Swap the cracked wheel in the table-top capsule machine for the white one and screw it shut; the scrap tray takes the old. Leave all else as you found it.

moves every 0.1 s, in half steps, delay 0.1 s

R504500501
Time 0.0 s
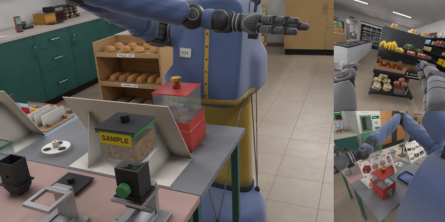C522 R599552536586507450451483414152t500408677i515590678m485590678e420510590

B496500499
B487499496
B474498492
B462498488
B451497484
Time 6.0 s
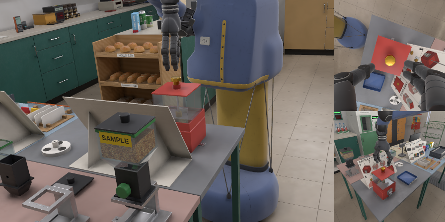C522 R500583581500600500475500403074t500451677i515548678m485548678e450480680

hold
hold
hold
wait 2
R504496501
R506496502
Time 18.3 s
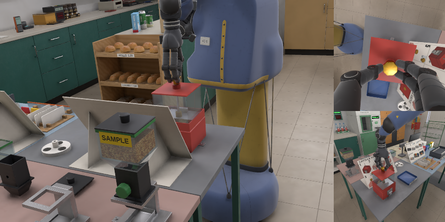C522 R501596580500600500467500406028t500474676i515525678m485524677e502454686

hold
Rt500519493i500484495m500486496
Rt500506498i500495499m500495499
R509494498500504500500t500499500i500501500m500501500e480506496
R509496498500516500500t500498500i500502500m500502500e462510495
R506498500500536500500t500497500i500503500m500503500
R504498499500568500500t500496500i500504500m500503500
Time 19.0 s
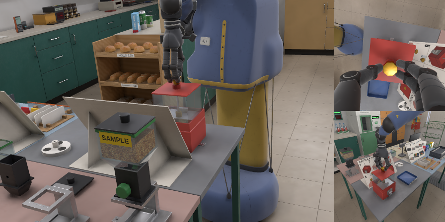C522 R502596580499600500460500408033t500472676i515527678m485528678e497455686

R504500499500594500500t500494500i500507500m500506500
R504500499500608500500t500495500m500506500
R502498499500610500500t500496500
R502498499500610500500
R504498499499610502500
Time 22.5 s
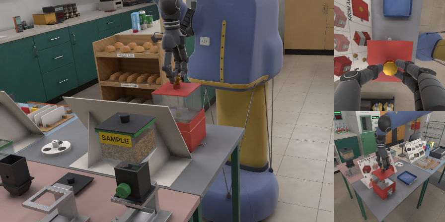C522 R501596579500600501530499595027t500474676i515524677m485524677e463472680

R506496500500392500500
R508496500500392500500
R508496500498390499500t500525490i500480493
R506496502498390499500e547472512
R506496502498390499500
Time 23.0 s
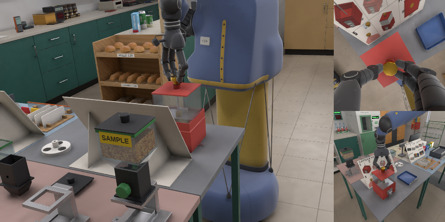C522 R502596579500600501437499578028t500474676i515524677m485524678e475463683

R508496502500388500500
R506496502501390498500
R506496502501390498500t500523491i500480493m500479493e550480506
R506496502499390498500
R506496502499390498500
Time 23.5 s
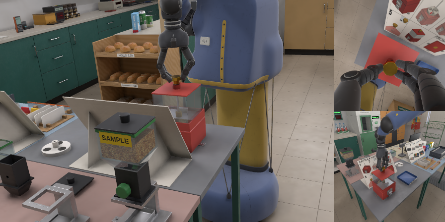C522 R502596580499600501401499487028t500474676i515525677m485524678e490457685

R504496501501390498500t500522491i500481493m500480492
R504496501500388500500e559488499
R504496501500386500500m500480493
R506496502501416498500
R506496500501460498500
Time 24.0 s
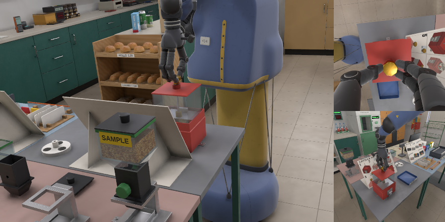C522 R502596580499600500457500410028t500474676i515524677m485524678e504453686

hold
R506496500
Ri500482494
Rt500511496i500491497m500490497
R506494500t500499500i500500501m500500501
R506494500500510500500t500498500i500502500m500502500e468508497
R506496500500526500500t500498500i500503500m500503500e443512496
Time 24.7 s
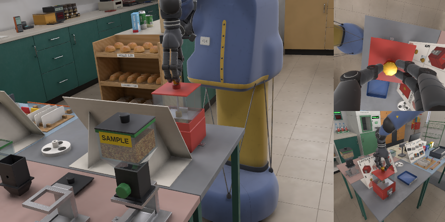C522 R502596580499600500466500406031t500472676i515526678m485526679e503453687

R504500499500552500500t500497500i500503499m500503499e421520491
R502500499500580500500t500493500i500507500m500506499
R502500499500600500500m500507499
R504498499500608500500m500505500
R506498500500614500500t500498500i500502500m500502500
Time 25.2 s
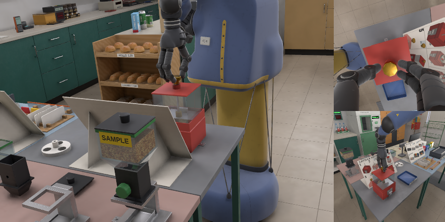C522 R502596580500600500416500445045t500466676i515533678m485534678e485458685

R504500499500612500500
R502498499499612502500i500501500
R502498499501610502500
R502498499502608501500e460530482
R502498499500606500500
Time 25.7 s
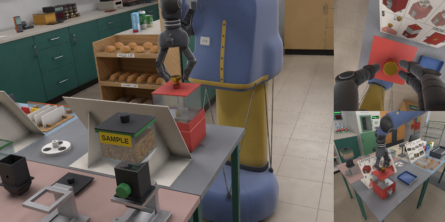C522 R502596579500600500410500543048t500464676i515534678m485535678e471466682

R502498499499606502500
R502500501499608502500
R502498499500606500500e463536483
R500498500500606500500
R502498501502606501500
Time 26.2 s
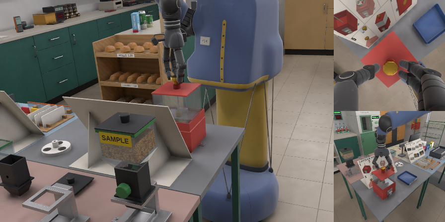C522 R502596579500600500487500599048t500464676i515534678m485535678e459474680

R502498501502604501500
R502500501500602500500e472534483
R502500501499596502500
R503498503501590502500e491516489
R504498501502590501500
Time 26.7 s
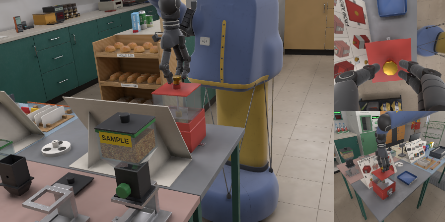C522 R501596579500600500571500571048t500464676i515534678m485535678e452482677

R504498501500596500500e481526488
R501500502500598500500
R501498502500602500500
R502498501500600500500t500502500i500498500m500498500e481530486
R504498501500576500500t500510500i500490500m500490500e498508493
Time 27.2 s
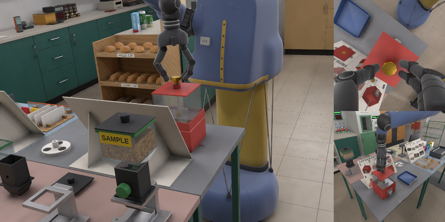C522 R501596580500600500599500489048t500464676i515534678m485535678e446489674

R506498502499544502500t500511500i500489500m500489500e515488500
R506496502499520502500t500509500i500490500m500489500
Rt500504498i500499499m500499499
Rt500514494i500492496m500494497
Rt500524490i500485494m500486494
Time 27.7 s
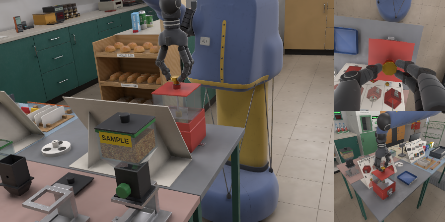C522 R501596580499600500591500459031t500471677i515525678m485525677e448487675

Rt500526489i500482493m500483494
R504496499500480500500t500527489i500480493m500482494e508492500
R504496499500454500500t500527489m500482494
R506496500500426500500
R504496499502406501500e526474505
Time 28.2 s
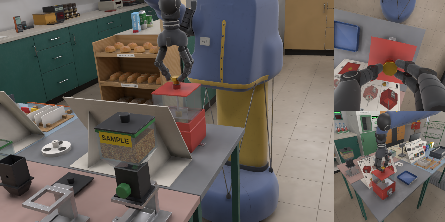C522 R501596580500600500598500480028t500474676i515524677m485524676e450484676

R504496499502398501500
R506496500500396500500e533468510
R506496500500394500500
R506496500500394500500
R506496500500392500500e535468510
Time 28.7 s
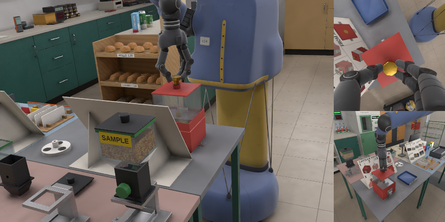C522 R501596579499600501575500566028t500474676i515524677m485524676e458476678

R506496500501390498500
R506496500500392500500e541468510
R506496500500392500500
R508496500500392500500
R508496502500392500500e543472511
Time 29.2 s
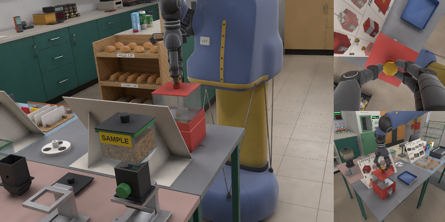C522 R502596579499600501486499599028t500474675i515525677m485524677e469467681

R508496502499390498500e547472512
R506496502499390498500
R506496502500388500500
R506496502500386500500
R506496502498388499500
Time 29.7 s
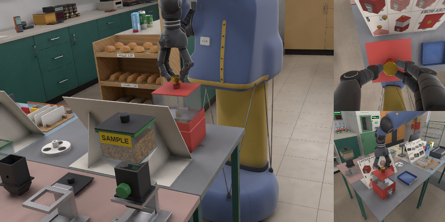C522 R502596579499600501409499541027t500475675i515525677m485524677e483459684

R503496503499386498500i500478492m500480493e552480507
R503496503501386498500
R504496501500388500500
R504498501500388500500
R504496501501394498500
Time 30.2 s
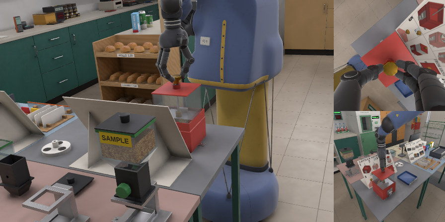C522 R502596580499600500419499442027t500475675i515525677m485525677e499454686

R504496501501400498500
R504494501499430498500e517498499
R504490501e492500500
R504488499500494500500e482502499
R504492499e487504496
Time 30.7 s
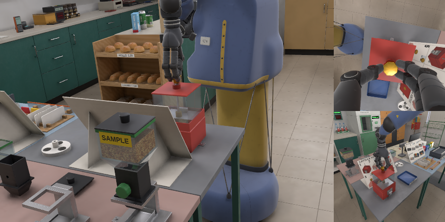C522 R502595580500600500467500406027t500475675i515525677m485525677e504453687

Re491504495
hold
hold
R504494499
R504490499e481504501
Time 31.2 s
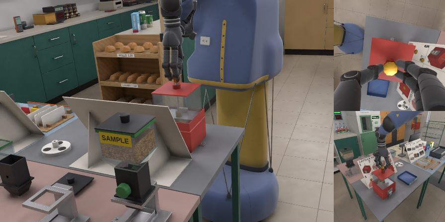C522 R502594580499600501467500406027t500475675i515525677m485525677e503453687

R504478501498504499500e469502505
R499466502500508500500e473498513
R491454503500524500500e477494516
R484450506500542500500e473494519
R469460512500566500500e457496519
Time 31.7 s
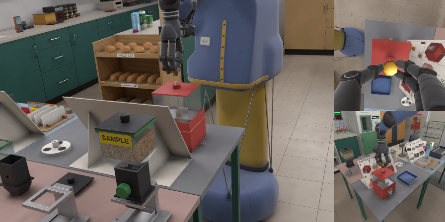C522 R500585581500600500451500413027t500475675i515525677m485525677e497451692

R456474516500588500500
R449492518500600500500
R444508519500604500500
R449520516499604502500e395538496
R454528516499602502500e372558489
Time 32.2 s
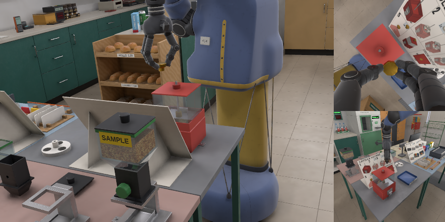C522 R486584585500600499402500482027t500475675i515525677m485525677e476455696

R456538516501602502500e383562486
R458544517502602501500e413554485
R467548513501604502500e429550485
R472550510499606502500e432554482
R474556511499606502500e434558483
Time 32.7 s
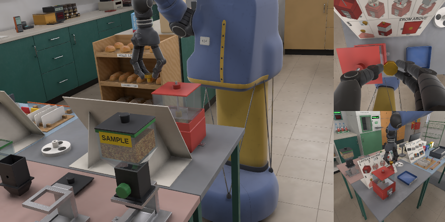C522 R475597589500600500429500571027t500475675i515525677m485525677e451469693

R474556509500604500500e437560481
R479564508500596500500
R481572507499584502500
R483588508501564502500t500524490
R486602506500540500500e460568467
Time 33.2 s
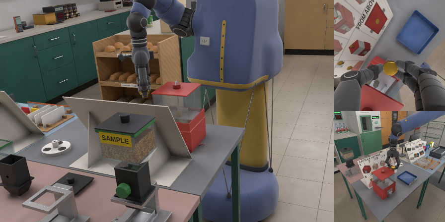C522 R469616591499600500502500600027t500475675i515525677m485525677e435486688

R488614505500522500500
R493618504
R497612503
R499600504e481562465
R501580502e488550471
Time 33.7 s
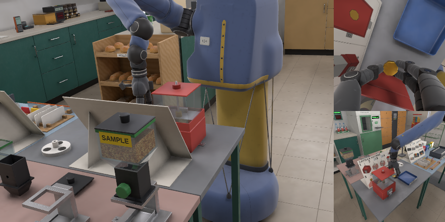C522 R466646591500600501512499599027t500475675i515525677m485525677e428503679

R504562501e482554478
R502544501e474556488
R499530502e474550495
R502518501e483534495
R504508499
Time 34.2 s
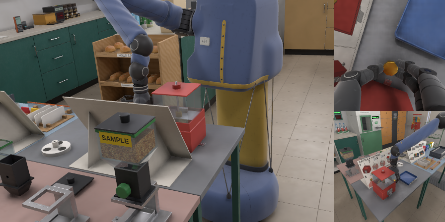C522 R466658592500600501512499599027t500475675i515525677m485525677e423514676

hold
R502502501
hold
hold
R502498501
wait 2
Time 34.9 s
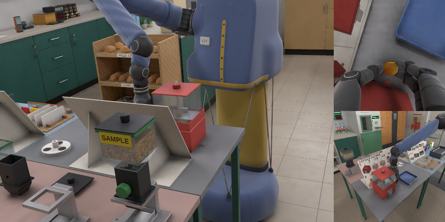C522 R466658592499600501512499599027t500475675i515525677m485525677e423515676

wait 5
Rt500522492i500480493m500482494
R502502501t500510497i500491498m500492498
Rt500499500i500501500m500501500
Rt500499500i500502500m500502500
Rt500498500i500503500m500503500
R502500501t500497500i500504500m500503500
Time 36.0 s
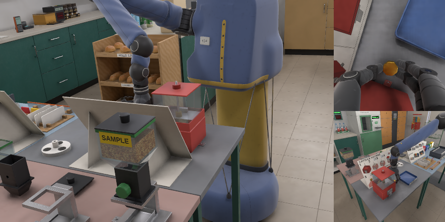C522 R466658592499600501512500599032t500473676i515527677m485527677e423515675

R504494501t500490500i500510500m500510500
R504484501t500486500i500512500m500513500
R504466501498500501500t500490501m500510501
R502452501495498503500i500504501
R504438501486496504500
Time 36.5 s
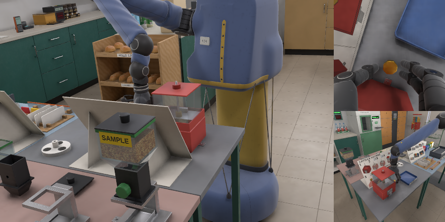C522 R466654592499600499512501599058t500459676i515540677m485540678e423511678

R503432503476492505500
R505436506464488510500e473460571
R504442507454484514500e469466578
R508444507447480518500e463476583
R510442507444478519500e457488581
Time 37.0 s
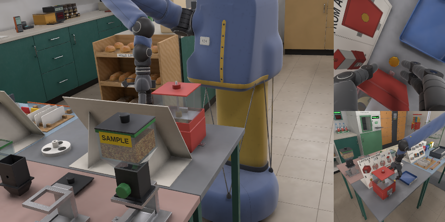C522 R466638592492595470500531595059t500459677i515540678m485540678e416501697

R512436508443478523500e461496574
R513430506445476525500t500496500i500504500m500504500e466500567
R520420504454474528500t500488500i500512500m500512500
R525410501466474532500t500480500i500520500m500520500
R532404499480472532500t500476500i500525500m500524500e508464538
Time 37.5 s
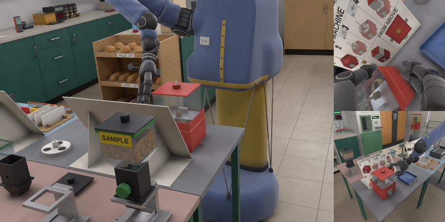C522 R469619592485568429470566569074t500451677i515548679m485548678e411497712

R540400497492472533500t500473499i500526499m500526499e528442531
R551398496501472534500t500474499i500526499m500521500e548428520
R562406495507472533500t500479500i500518500m500523500e564422510
R575416493516472536500i500511500e583414493
R585434494523474536500i500507499e601416476
